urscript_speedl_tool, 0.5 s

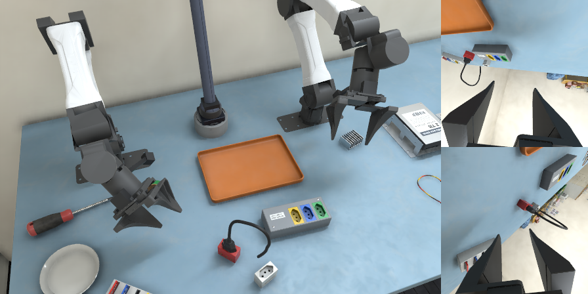R -121 656 401, 64 63 -43, 76 -59 28, 56. L 294 602 573, -16 63 -76, 99 7 -15, 75. Camera 1554, -1 74 67, 100 1 0

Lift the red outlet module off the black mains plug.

speedl(in_tool([0.019, 0.046, 0.050, 0.00, 0.04, -1.16]), a=5) # right
rq_move(65) # right
speedl(in_tool([-0.017, -0.024, -0.001, 0.13, 0.02, 0.03]), a=5) # left
rq_move(0) # left
